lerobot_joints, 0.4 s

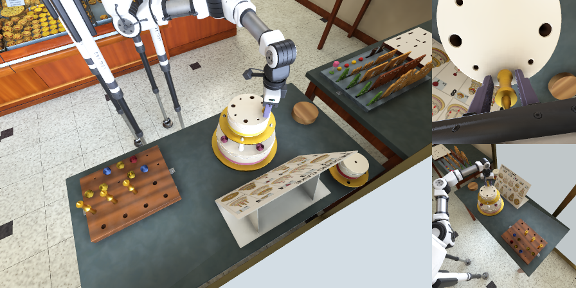R joints -50 100 94 72 79 90 121, 841 150 246, -1 0 -100, -61 79 1, 36. Torso joints 687. Base. Camera 1110 -323 825, -42 35 -84, 68 73 -3
{"j1.pos": -50.0, "j2.pos": 100.2, "j3.pos": 94.3, "j4.pos": 71.9, "j5.pos": 79.0, "j6.pos": 89.6, "j7.pos": 120.7, "grip.pos": 33, "t1.pos": 686.9, "forward.pos": 0.0, "left.pos": 0.0, "turn_left.pos": 0.0}

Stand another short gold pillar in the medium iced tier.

{"j1.pos": -48.9, "j2.pos": 105.4, "j3.pos": 90.7, "j4.pos": 68.4, "j5.pos": 75.4, "j6.pos": 95.5, "j7.pos": 122.2, "grip.pos": 33, "t1.pos": 687.0, "forward.pos": -0.1, "left.pos": 0.0, "turn_left.pos": 0.0}
